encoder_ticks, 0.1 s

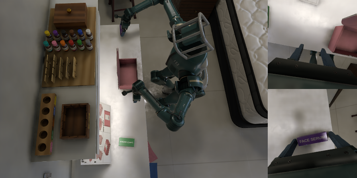R joints 113 77 -123 100 -94 62 -158, 477 -438 21, 30 1 -95, 2 -100 0, 109. L joints 131 55 -117 115 110 -84 54, 409 237 162, 9 -1 -100, -2 -100 0, 60. Torso joints 260. Base. Camera 459 689 1514, -3 -35 -93, -100 6 1
3331,2926,649,3188,982,2756,255,109,3538,2671,713,3361,3295,1090,2660,60,260,0,0,2048

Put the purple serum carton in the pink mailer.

3331,2924,649,3187,982,2757,260,108,3538,2671,713,3362,3295,1090,2660,60,260,0,0,2048
